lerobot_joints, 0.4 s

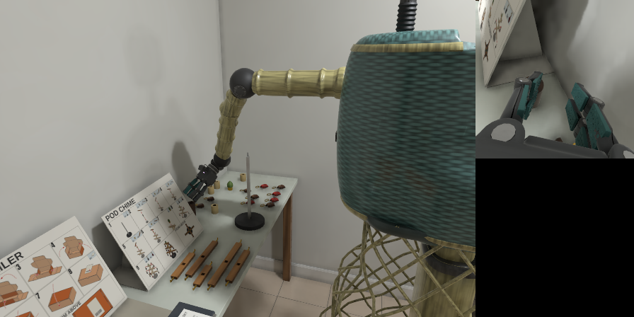R joints 95 -5 -25 74 -70 66 -145, 900 -222 113, 42 67 -61, 85 -53 0, 52. Torso joints 812. Base. Camera 50 1016 803, 41 -85 -33, -91 -42 -4
{"j1.pos": 94.6, "j2.pos": -4.6, "j3.pos": -25.4, "j4.pos": 74.1, "j5.pos": -69.7, "j6.pos": 65.8, "j7.pos": -145.0, "grip.pos": 46, "t1.pos": 811.6, "forward.pos": 0.0, "left.pos": 0.0, "turn_left.pos": 0.0}

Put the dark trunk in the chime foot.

{"j1.pos": 95.9, "j2.pos": -4.9, "j3.pos": -25.2, "j4.pos": 79.4, "j5.pos": -68.3, "j6.pos": 66.9, "j7.pos": -149.0, "grip.pos": 46, "t1.pos": 811.8, "forward.pos": 0.0, "left.pos": 0.0, "turn_left.pos": 0.0}
